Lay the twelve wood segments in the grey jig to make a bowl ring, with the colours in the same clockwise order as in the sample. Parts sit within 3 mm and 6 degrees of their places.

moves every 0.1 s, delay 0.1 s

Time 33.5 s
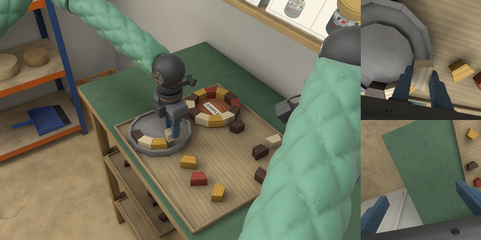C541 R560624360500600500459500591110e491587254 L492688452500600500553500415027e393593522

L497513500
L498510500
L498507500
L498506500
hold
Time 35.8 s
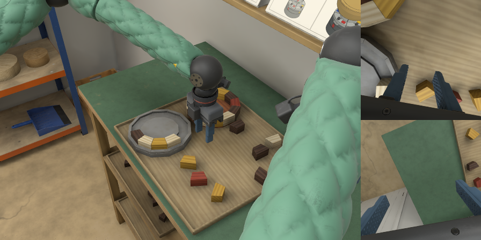C541 R560624360500600500459500591110e491587254 L519688448499600500553500415042e412597509

L563502492
L562502493
L551502494
L537501495
L520499498
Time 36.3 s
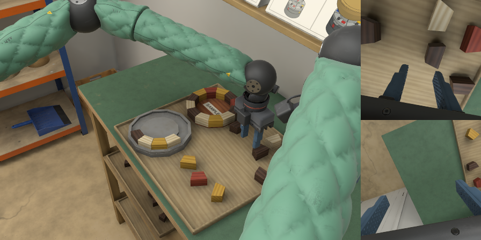C541 R560624360500600500459500591110e490587254 L550690443499600499552500414042e434607489

L507499500
hold
hold
hold
L499506501
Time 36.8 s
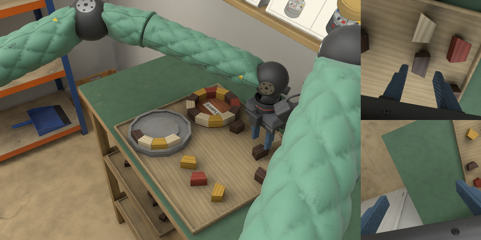C541 R560623360500600500459500591110e490586254 L556690443500600500552500414042e437609485

L499513501500501500500
L499518501
L499517500
L498513500
L498508500
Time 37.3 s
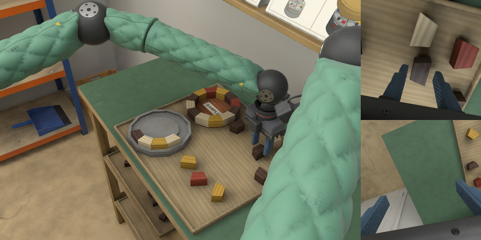C541 R560624360500600500459500591110e490587254 L556697443500600500551500414042e438613484

hold
hold
hold
L499499501500500500460
L499499501500500500460
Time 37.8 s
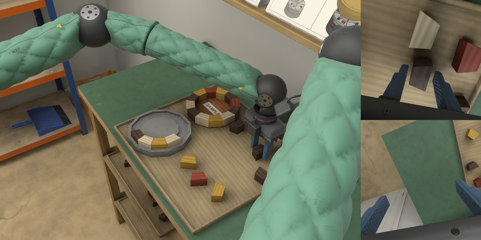C541 R560624360500600500459500591110e490587254 L556699443500600500551500414042e438614485

L498499500500500500460
L498498500500500499473
hold
hold
L498493500
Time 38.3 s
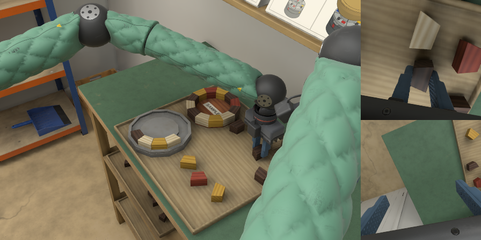C541 R560624360500600500459500591110e490587254 L556699443500600500551500414027e438614485

L499485500e508500489
L496476501500499500500
L490469503500498500500
L475472507500494500500
L458480512500490500500
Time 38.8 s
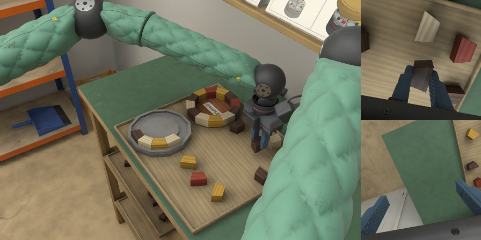C541 R560624360500600500459500591110e490587254 L552688444500600500554500416027e434606488

L444489516500486501500
L438494518499483501500
L435495518499481501500
L436495517500481501500e462486530
L437497516500481501500e461487528
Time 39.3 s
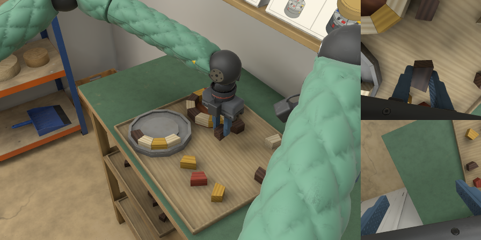C541 R560623360500600500459500591110e490587254 L525685452501600500574499433027e416597505

L438500516500483501500e461491527
L447503515500487501500e468497522
L462504511500492501500
L478503506500495501500
L490501502
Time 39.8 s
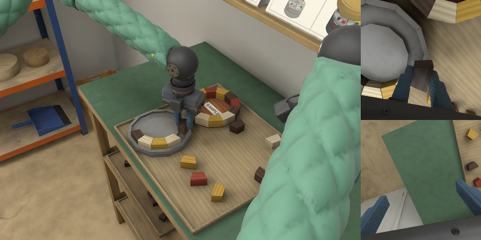C541 R560623360500600500459500591110e491587254 L499686459500600500588500452027e395590520

L497499501
hold
hold
L498502501
L498506502500501499500
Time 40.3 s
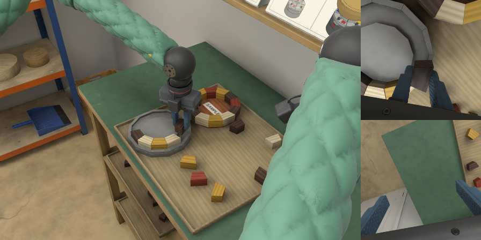C541 R560624360500600500459500591110e491587254 L499687460500600500588500453027e394590520

L497511501
L497514500
L497514499
L497511500
L498507500
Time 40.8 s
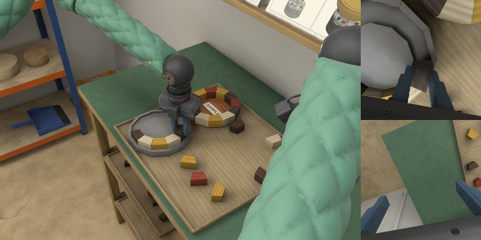C541 R560624360500600500459500591110e491587254 L498694460500600500588500452027e395593521

L498505501
L499503500
hold
L499499500
hold
L499499500500500500515
